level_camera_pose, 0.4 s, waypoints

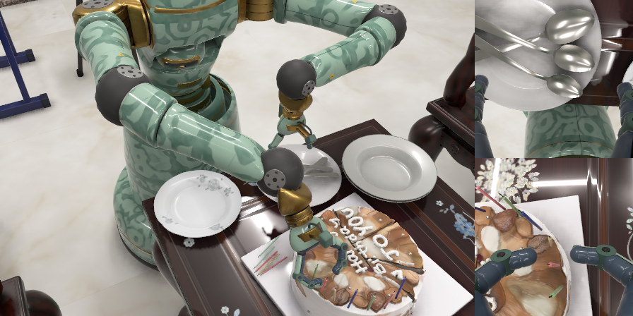R 128 578 344, 43 75 -51, -84 11 -53, 20, tips 0 -16 85, 0 15 84. L 98 623 652, 0 100 0, -89 0 -45, 83, tips 0 50 96, 0 -49 97. Camera 728, 0 70 72, 100 0 0
R532644336543575449416511447020t500500500i500500500 L525656413500600500411500455083t500500500i500500500

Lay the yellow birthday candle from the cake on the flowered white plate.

R535652334547575454420514441020t500501499
